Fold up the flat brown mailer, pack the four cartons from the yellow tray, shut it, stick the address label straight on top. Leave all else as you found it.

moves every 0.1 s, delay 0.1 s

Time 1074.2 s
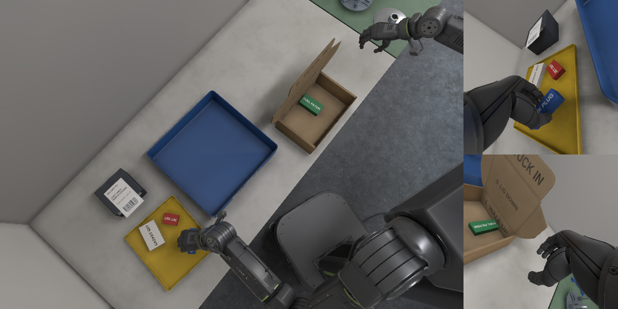C573 R620736415492600503406491533036t512515604i517563605m503564605r490563602l477565591e703685361 L473769255498598483599500489021t513478604i518444605m503445605r490446602l477449592e552715209

hold
L500498499
hold
hold
L506488505500504500500
L513477512500509500500
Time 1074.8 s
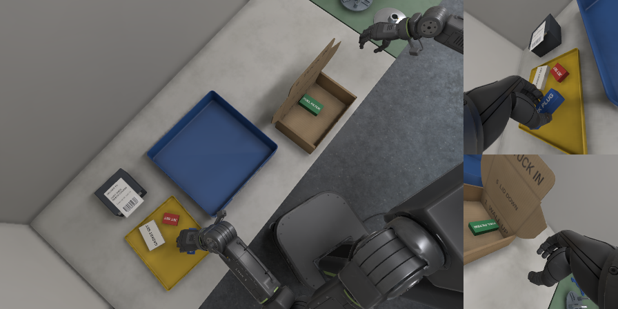C573 R620736415492600503406491533036t512515604i517563605m503564605r490563602l477565591e703685361 L473766255498598483599500489021t513478604i518444605m503445605r490446602l477449592e551713207

L523465520501515500500
L530462527502520499500
L537468534504522498500
L542478539505523498500
L546489543505523497500e500496495
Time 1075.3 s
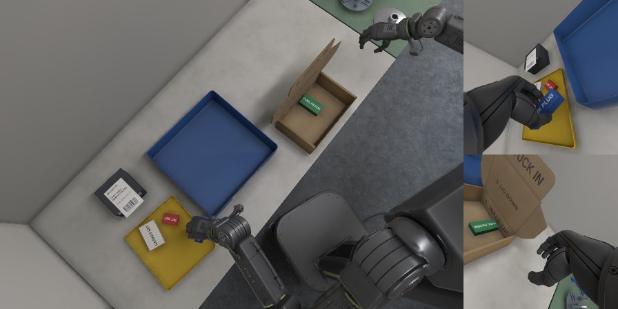C573 R620736415492600503406491533036t512515604i517563605m503564605r490563602l477565591e703685361 L484753266495599486594500465021t513478604i518444605m503445605r490446602l477449592e551710202

L548495545505524497500
L549499546505524496500
L550500547505524496500
L550500547505523496500
L549500547504523496500
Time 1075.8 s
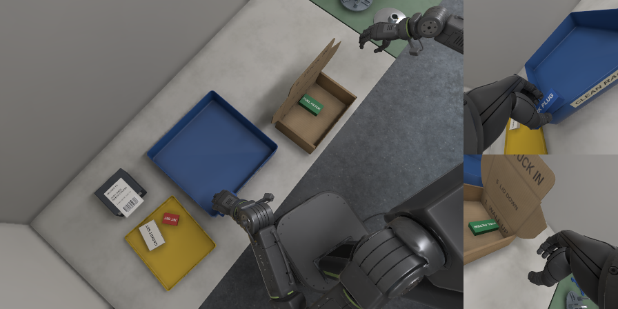C573 R620736415492600503406491533036t512515604i517563605m503564605r490563602l477565591e703685361 L504751286495600494577500436021t513478604i518444605m503445605r490446602l477449592e551710202

L549500547503523496500
L549500547503524497500
L549500547502524497500
L549500547502523497500
L549500548501523498500
